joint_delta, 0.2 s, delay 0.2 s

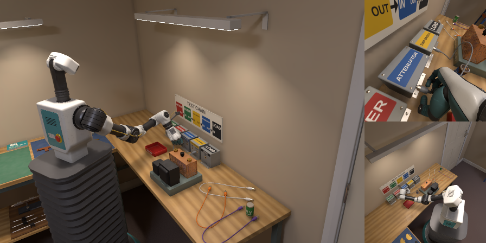R joints 48 -8 42 -36 -90 130, 621 -250 44, 36 3 -93, -43 -88 -19, 12, tips 16 28 106, 17 66 107, 6 43 69, -10 41 60, -22 41 54. Torso joints 363. Base. Camera -801 -1256 997, 75 51 -41, 54 -84 -6

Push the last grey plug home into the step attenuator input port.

R476493541492484492499t500500500i500499501m500500505r500500504l501498504
